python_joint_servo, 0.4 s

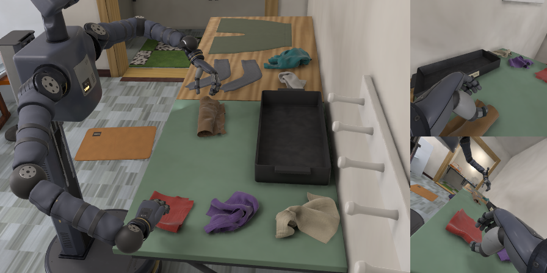R joints 36 69 -54 64 148 -86 -112, 436 -405 69, 4 50 -86, 7 86 50, 35, tips 15 22 125, 21 72 125, 4 72 125, -13 73 122, -28 75 109. L joints 52 74 -60 112 97 -37 21, 507 222 182, -8 -57 -82, -96 26 -9, 42, tips 15 -18 125, 21 -76 126, 4 -76 126, -13 -76 122, -27 -78 109. Torso joints 703. Base. Camera 801 -1345 1019, -16 82 -55, 99 15 -6
right.servo_j([0.626, 1.208, -0.947, 1.115, 2.591, -1.500, -1.950])
right.gripper.move(0.035)
right.move_thumb(0.015, 0.022, 0.125)
right.move_index(0.021, 0.072, 0.125)
right.move_middle(0.004, 0.072, 0.125)
right.move_ring(-0.013, 0.073, 0.122)
right.move_little(-0.028, 0.075, 0.109)
left.servo_j([0.908, 1.284, -1.051, 1.950, 1.696, -0.640, 0.368])
left.gripper.move(0.042)
left.move_thumb(0.015, -0.018, 0.125)
left.move_index(0.021, -0.076, 0.126)
left.move_middle(0.004, -0.076, 0.126)
left.move_ring(-0.013, -0.076, 0.122)
left.move_little(-0.027, -0.078, 0.109)
torso.move(0.703)
base.move(0.000, 0.000, 0.000)

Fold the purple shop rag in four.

right.servo_j([0.628, 1.213, -0.943, 1.125, 2.591, -1.492, -1.941])
right.gripper.move(0.036)
right.move_thumb(0.015, 0.021, 0.125)
right.move_ring(-0.013, 0.074, 0.122)
right.move_little(-0.028, 0.076, 0.109)
left.move_thumb(0.015, -0.019, 0.125)
left.move_little(-0.027, -0.077, 0.109)
